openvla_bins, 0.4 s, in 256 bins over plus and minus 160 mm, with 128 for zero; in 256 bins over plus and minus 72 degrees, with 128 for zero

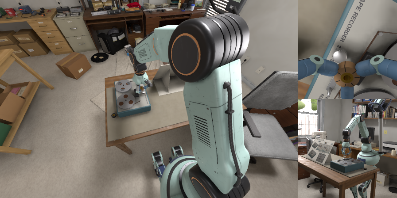R -52 -69 689, -1 55 83, -98 16 -12, 26, tips 0 -22 132, 18 10 132, -18 10 131. Base. Camera 665, 0 -57 -82

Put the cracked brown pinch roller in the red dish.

188 167 104 128 131 133 19 128 128 128 128 128 128 128 128 128 128 128 128
